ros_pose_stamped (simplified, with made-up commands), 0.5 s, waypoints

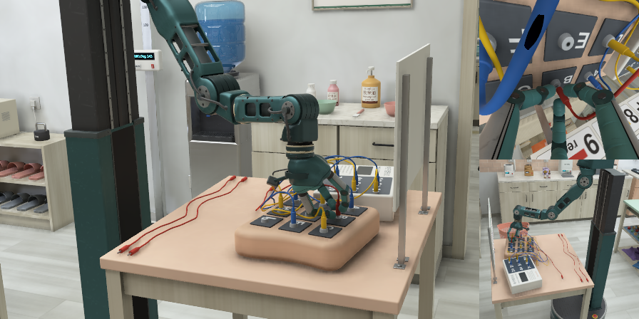R 573 -150 100, 40 43 -81, 41 70 58, 14, tips 0 -15 152, 14 8 152, -13 8 152. Base. Camera 911 -1449 552, -39 89 -24, 92 39 -4
pose: {position: {x: 0.5730, y: -0.1499, z: 0.1001}, orientation: {x: 0.266, y: 0.913, z: 0.277, w: 0.137}}
gripper: {position: 0.0142}
thumb: {thumb_x: 0.0000, thumb_y: -0.0148, thumb_z: 0.1516}
index: {index_x: 0.0138, index_y: 0.0080, index_z: 0.1520}
middle: {middle_x: -0.0133, middle_y: 0.0077, middle_z: 0.1522}
base: {forward: 0.0000, left: 0.0000, turn_left: 0.000}

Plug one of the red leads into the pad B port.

pose: {position: {x: 0.5783, y: -0.1421, z: 0.1122}, orientation: {x: 0.319, y: 0.885, z: 0.312, w: 0.131}}
gripper: {position: 0.0299}
thumb: {thumb_x: 0.0000, thumb_y: -0.0270, thumb_z: 0.1538}
index: {index_x: 0.0191, index_y: 0.0107, index_z: 0.1522}
middle: {middle_x: -0.0188, middle_y: 0.0105, middle_z: 0.1524}
